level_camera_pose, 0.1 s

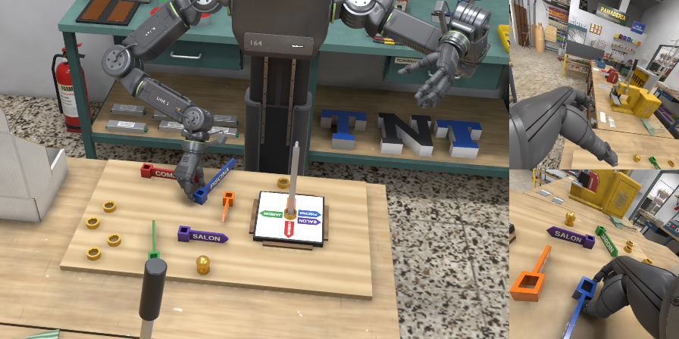R -127 1115 1237, 24 96 -14, -54 1 -84, 17, tips 12 19 104, 13 59 105, 5 37 53, -9 36 47, -18 35 43. L 344 658 1083, -82 55 -15, -18 0 98, 81, tips 13 10 103, 18 -89 104, 3 -89 105, -11 -90 102, -24 -88 86. Base. Camera 1154, 2 64 77, 100 -3 0
R468779559524596486446501416017t500500500i500500500m500500500r500500500l500500500 L586664521418555485482500598081t500500500i500500500m500500500r500500500l500500500 B500500500

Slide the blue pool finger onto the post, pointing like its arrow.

R468777559524596486447501415031t501489500i500510500m500499506r500499503l501498503
